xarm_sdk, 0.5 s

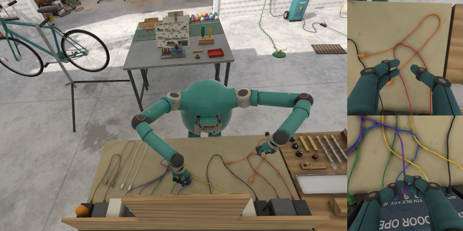R 536 -185 968, 6 6 -100, 0 100 6, 2, tips 0 -11 144, 12 5 146, -12 13 147. L 372 310 995, -22 -5 -97, -1 100 -5, 22, tips 0 20 145, 12 -19 146, -12 -19 146. Base. Camera 974 -124 2038, -67 -9 -74, -2 99 -10
right.set_servo_cartesian([536.2, -185.4, 968.4, 176.5, 3.4, 179.8])
right.set_gripper_position(15)
right.move_thumb(0.0, -10.6, 143.7)
right.move_index(11.5, 5.1, 145.7)
right.move_middle(-11.5, 12.6, 146.8)
left.set_servo_cartesian([371.7, 310.4, 994.7, -177.2, -12.7, 179.9])
left.set_gripper_position(149)
left.move_thumb(0.0, 20.0, 145.3)
left.move_index(11.5, -19.2, 146.4)
left.move_middle(-11.5, -19.2, 146.4)
base.move(0.0, 0.0, 0.0)

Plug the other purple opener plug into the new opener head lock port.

right.set_servo_cartesian([536.3, -185.2, 968.0, 176.5, 3.4, 179.9])
right.set_gripper_position(0)
right.move_thumb(0.0, 5.6, 135.6)
right.move_index(11.5, -8.3, 138.2)
right.move_middle(-11.5, -4.8, 139.2)
left.set_servo_cartesian([371.9, 310.1, 994.6, -177.2, -12.7, 179.9])
left.move_thumb(0.0, 20.0, 145.4)
left.move_index(11.5, -19.7, 146.8)
left.move_middle(-11.5, -19.1, 146.4)
base.move(0.0, -28.1, 0.0)
